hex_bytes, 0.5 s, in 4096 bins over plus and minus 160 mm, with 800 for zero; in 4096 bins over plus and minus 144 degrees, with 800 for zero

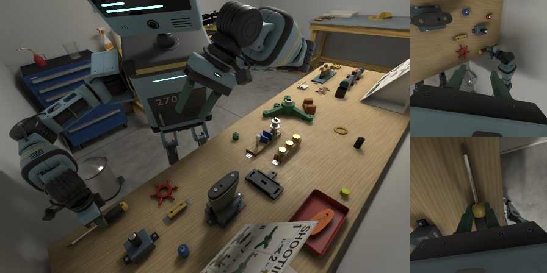R -410 593 291, 0 100 0, -66 0 75, 27. L -56 243 386, -56 80 -19, -75 -59 -28, 56. Base. Camera 619, -6 65 76, 100 9 0

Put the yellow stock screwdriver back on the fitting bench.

7FD806857800800800FFF8008008008008008007DD800800800
